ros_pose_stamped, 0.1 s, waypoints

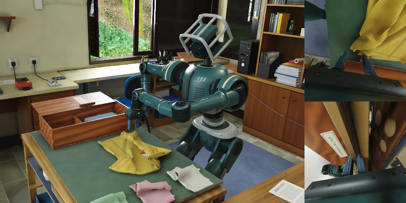R 285 -351 19, 87 49 -3, -3 0 -100, 12. L 385 -177 77, 0 -23 -97, 100 -1 0, 44. Base. Camera 1235 1148 764, -56 -76 -32, -81 58 3
right_pose: {position: {x: 0.2853, y: -0.3513, z: 0.0192}, orientation: {x: -0.617, y: 0.367, z: -0.347, w: 0.603}}
right_gripper: {position: 0.0119}
left_pose: {position: {x: 0.3852, y: -0.1766, z: 0.0772}, orientation: {x: 0.706, y: 0.699, z: -0.082, w: 0.083}}
left_gripper: {position: 0.0442}
base: {forward: 0.0000, left: 0.0000, turn_left: 0.000}

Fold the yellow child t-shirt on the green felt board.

right_pose: {position: {x: 0.2846, y: -0.3504, z: 0.0238}, orientation: {x: -0.623, y: 0.356, z: -0.344, w: 0.606}}
right_gripper: {position: 0.0063}
left_pose: {position: {x: 0.3802, y: -0.1766, z: 0.0681}, orientation: {x: 0.707, y: 0.699, z: -0.075, w: 0.077}}
base: {forward: 0.0002, left: 0.0000, turn_left: 0.000}
